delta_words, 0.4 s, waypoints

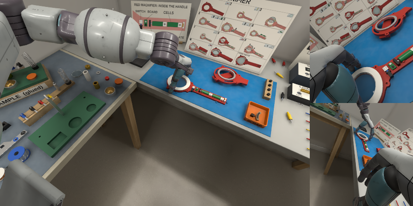R 519 431 106, -17 98 10, -62 -18 76, 38, tips 21 29 153, 30 87 155, 6 87 154. L 114 478 487, 0 100 3, -58 2 -82, 119, tips 22 14 152, 30 -130 153, 5 -131 154. Base. Camera 499, 0 80 60, 100 0 0

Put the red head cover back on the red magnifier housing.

R right 0t500501500i500500500m500500500 L up 10t500501500i500500500m500500500
